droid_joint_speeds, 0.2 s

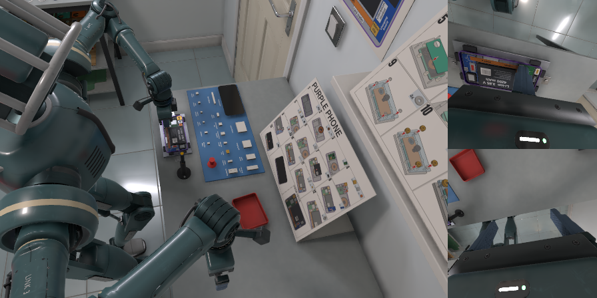R joints -13 124 21 119 -58 78 -144, 358 -320 281, 0 0 -100, 0 -100 0, 110. L joints 68 71 -96 131 -113 75 62, 305 268 29, 0 0 -100, 2 100 0, 0. Torso joints 393. Base. Camera 302 -531 1004, 16 55 -82, 97 -22 4

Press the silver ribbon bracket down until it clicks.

[-0.03, 0.02, 0.01, -0.02, 0.01, -0.01, 0.00, 0.00, -0.09, -0.04, -0.04, -0.09, -0.09, -0.09, -0.01, 1.00, 0.000, 0.000, 0.000, 0.00]
